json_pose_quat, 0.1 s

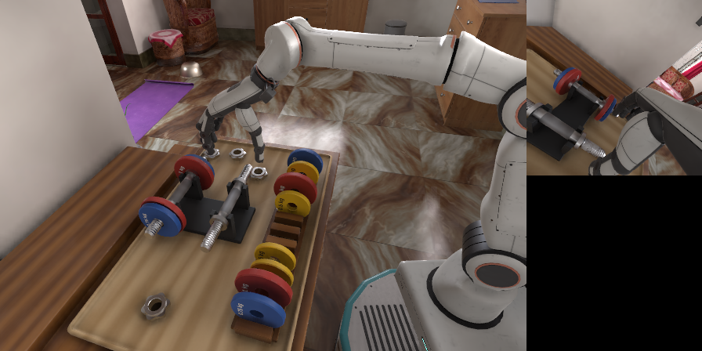R 629 -247 153, 1 0 -100, 96 -28 1, 116, tips 31 -3 177, 30 130 178, 6 138 178, -18 139 173, -40 139 150. Base. Camera 544 379 596, 2 -76 -65, -100 1 -4
{"arm": {"position": [0.629, -0.247, 0.153], "rotation": [0.001, 0.801, 0.599, 0.005], "gripper": 0.116, "thumb": [0.031, -0.003, 0.177], "index": [0.030, 0.130, 0.178], "middle": [0.006, 0.138, 0.178], "ring": [-0.018, 0.139, 0.173], "little": [-0.040, 0.139, 0.150]}, "base": [0.000, 0.000, 0.000]}

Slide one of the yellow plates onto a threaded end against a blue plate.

{"arm": {"position": [0.584, -0.216, 0.152], "rotation": [-0.003, 0.803, 0.596, 0.005], "gripper": 0.115, "index": [0.029, 0.130, 0.179], "little": [-0.039, 0.140, 0.150]}}
